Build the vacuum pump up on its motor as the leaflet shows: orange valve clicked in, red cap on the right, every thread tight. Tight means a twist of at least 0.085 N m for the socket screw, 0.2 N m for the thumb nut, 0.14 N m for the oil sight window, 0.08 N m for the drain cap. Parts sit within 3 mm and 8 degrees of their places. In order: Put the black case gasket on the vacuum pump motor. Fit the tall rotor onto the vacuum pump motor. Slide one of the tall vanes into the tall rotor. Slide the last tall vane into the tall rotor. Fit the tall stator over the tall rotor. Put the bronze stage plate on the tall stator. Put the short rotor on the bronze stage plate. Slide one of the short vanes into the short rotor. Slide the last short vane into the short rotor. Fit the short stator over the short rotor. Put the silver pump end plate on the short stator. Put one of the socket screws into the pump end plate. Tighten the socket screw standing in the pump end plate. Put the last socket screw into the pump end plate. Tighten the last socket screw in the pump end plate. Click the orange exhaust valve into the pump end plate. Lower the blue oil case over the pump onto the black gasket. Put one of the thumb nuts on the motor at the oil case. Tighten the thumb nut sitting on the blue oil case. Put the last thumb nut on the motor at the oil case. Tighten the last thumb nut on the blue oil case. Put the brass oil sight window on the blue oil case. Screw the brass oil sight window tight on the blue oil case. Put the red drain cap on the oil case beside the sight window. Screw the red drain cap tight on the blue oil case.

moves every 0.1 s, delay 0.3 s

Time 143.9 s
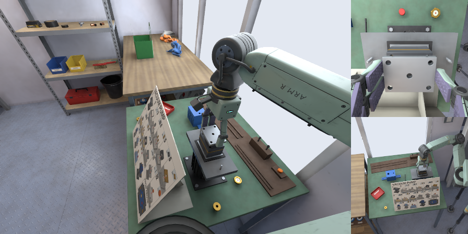C542 R531585327500600500525500403073e583543256 E500542

R500509500
R500505500
hold
hold
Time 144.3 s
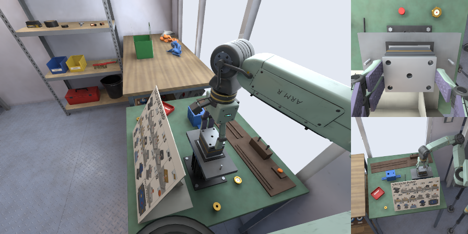C542 R530588327500600500526500403073e584545256 E500542

R501500501
R501500501500500500512
R501500501
hold
hold
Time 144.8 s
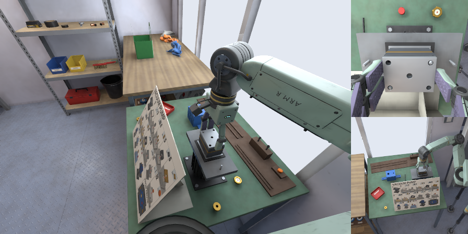C542 R531589327500600500525500403073e584545256 E500542

hold
hold
R502490500e498494498
R505481501500500500460e497491497
R516482502500500500460e499495494
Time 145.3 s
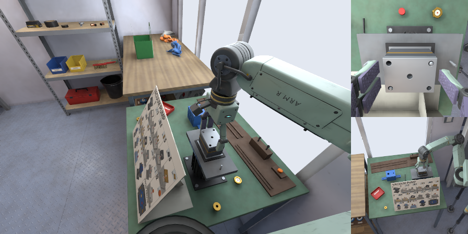C542 R531589327500600500526500403085e584545256 E500542

R528491504500499500460e502504491
R542497506500499500460e505510488
R551499509500499500460e506513488
R554504511500499500460e504509491
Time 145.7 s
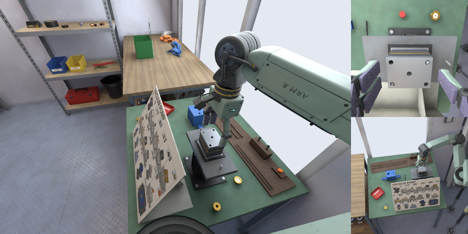C542 R534584328500600500526500403081e584543255 E500542

R553512514e500499491
R549520518500498499500e501502497
R547527520e503510504
R545532519500498499500
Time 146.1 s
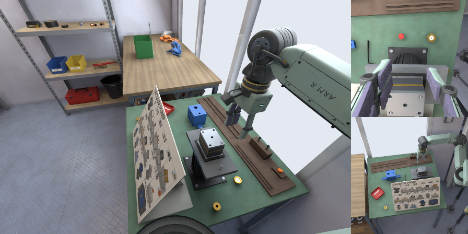C542 R553583331499600500527500404047e585548250 E500542

R544531516
R547531513501498499500
R548529509
R545527506501499499500
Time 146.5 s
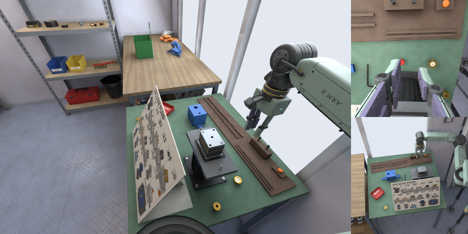C542 R573593338499600499529499404025e586551251 E500542

R538525504501499499500
R525526503
R511526502
R503518501
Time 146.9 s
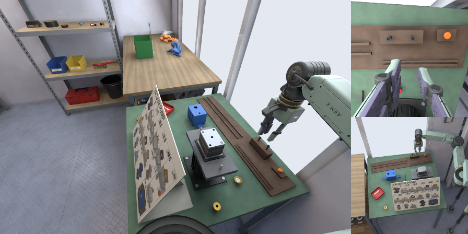C542 R592605342499600500531500405025e588558253 E500542

hold
hold
hold
R500508501
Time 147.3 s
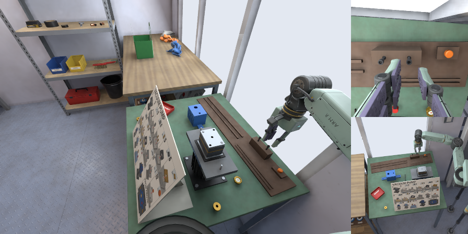C542 R599615343500600500532500405025e589564253 E500542

R500517501
R500520501
R500516500
R500508500
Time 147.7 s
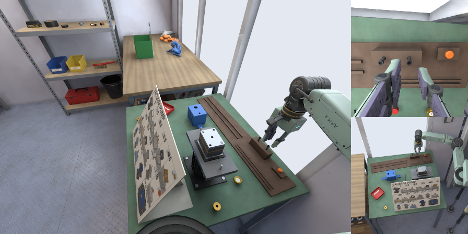C542 R599616343500600500532500405025e589564253 E500542

R500503500
hold
R500500500500500500474
hold
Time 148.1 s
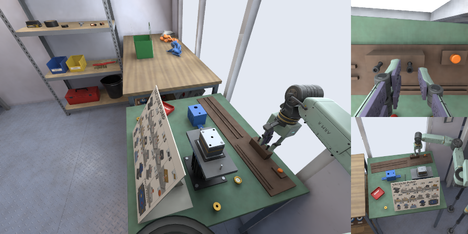C542 R599622343500600500532500405025e590567253 E500542

hold
hold
hold
hold
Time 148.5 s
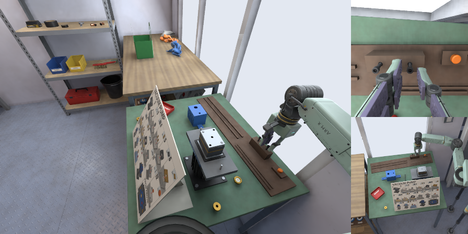C542 R599622343500600500532500405019e590567253 E500542

hold
hold
hold
hold
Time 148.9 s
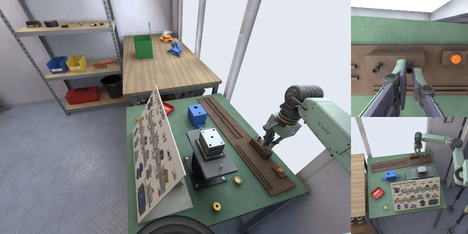C542 R599622343500600500532500405008e590567253 E500542

R500485500
R499469500
R494459498500496500500
R487459495499491500500
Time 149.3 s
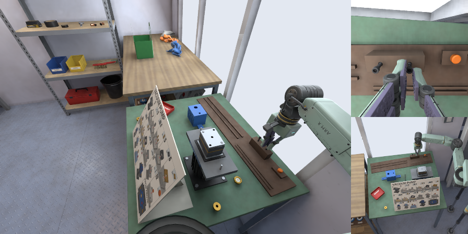C542 R599622343500600500532500405008e590567253 E500542

R476461491499483500500
R466463488500476500500
R460466485500472501500e495477487
R456464484499470501500e493471487
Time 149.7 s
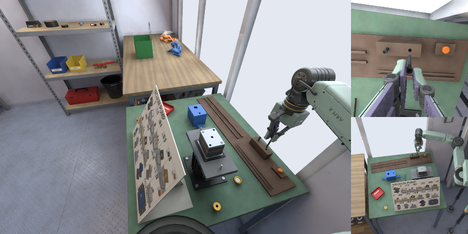C542 R595606342501600500540500408008e589560253 E500542

R456464483499470501500e493475491
R455463484499470501500
R456464484499470501500
R456464484499470501500
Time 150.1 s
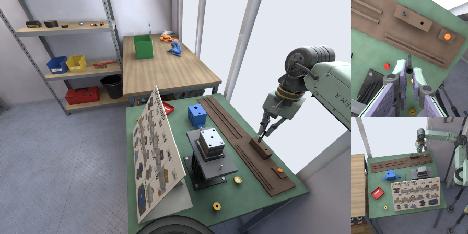C542 R578591336501600500573500431008e587551248 E500542

R456463484500469501500
R455464484500469501500
R452470483499471501500e495489510
R449477482499472500500e495490512
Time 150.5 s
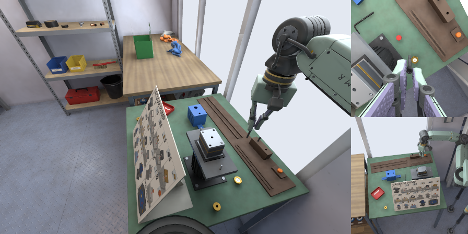C542 R560576329501600500595500468008e584545246 E500542

R451487482499476500500e496493512
R455495484499481501500e497496512
R467503488499487501500
R479507493499492501500
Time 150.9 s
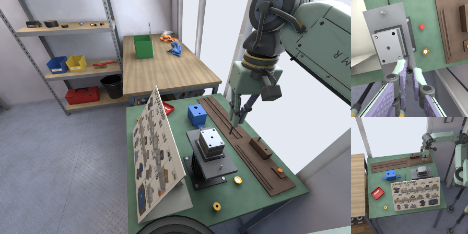C542 R540564321501600501600499509008e583540250 E500542

R490506497500496502500
hold
hold
hold
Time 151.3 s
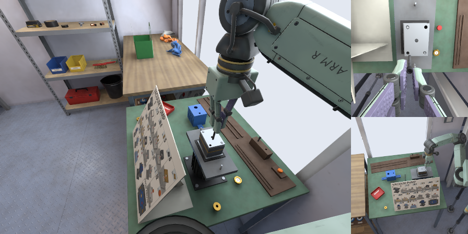C542 R528565317501600500597499525008e582539254 E500542

R501509501498500500500
R501517501496500499500
R501517501
R500511501499500500500
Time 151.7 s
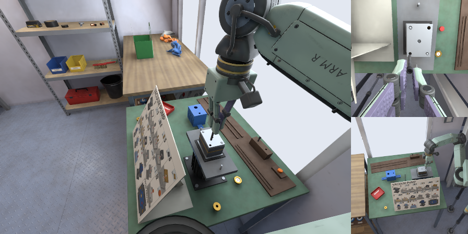C542 R528566317500600500597500526008e582540254 E500542

R500505500
R500502500
hold
hold
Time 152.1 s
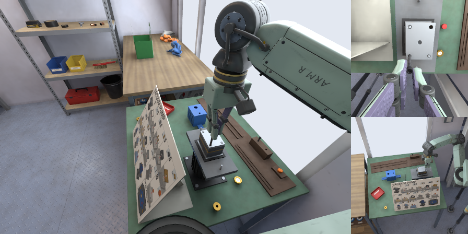C542 R528572317500600496597501526008e583542255 E500542

R501504499e500499497
R502507499
hold
R500502500
R500500500
